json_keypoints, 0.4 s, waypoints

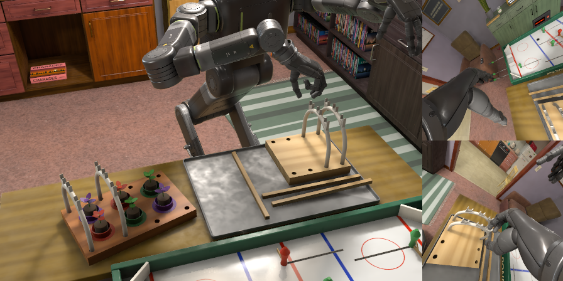R 459 -86 260, 3 5 -100, 46 89 6, 24, tips 15 27 124, 24 66 125, 6 66 125, -10 40 66, -21 39 60. L 599 81 426, 0 0 -100, -100 0 0, 96, tips 15 12 123, 21 -106 124, 4 -106 125, -13 -107 122, -28 -104 102. Base. Camera 1406 -931 979, -71 40 -58, 50 87 -2
{"right": {"points": [455.9, -92.2, 379.9, 449.2, -106.0, 258.8, 469.4, -66.9, 261.3], "thumb": [15.0, 27.2, 124.1], "index": [23.8, 66.4, 125.3], "middle": [5.9, 66.3, 124.9], "ring": [-9.7, 40.0, 65.8], "little": [-21.4, 39.1, 59.9]}, "left": {"points": [599.9, 80.3, 546.2, 541.3, 80.6, 426.4, 657.3, 80.7, 425.9], "thumb": [15.1, 12.0, 123.1], "index": [21.1, -105.7, 124.2], "middle": [4.0, -106.2, 125.3], "ring": [-12.5, -106.9, 121.5], "little": [-28.1, -104.4, 102.2]}, "base": [0.0, 0.0, 0.000]}

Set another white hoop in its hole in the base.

{"right": {"points": [462.3, -39.5, 340.0, 458.6, -54.2, 218.9, 469.2, -11.5, 221.4], "thumb": [15.4, 27.0, 124.1], "index": [24.0, 66.2, 125.3], "middle": [5.9, 65.6, 125.3], "ring": [-9.7, 40.2, 65.5], "little": [-21.3, 39.1, 59.5]}, "left": {"points": [600.0, 81.3, 546.0, 541.4, 81.6, 426.3, 657.4, 81.7, 425.7]}}
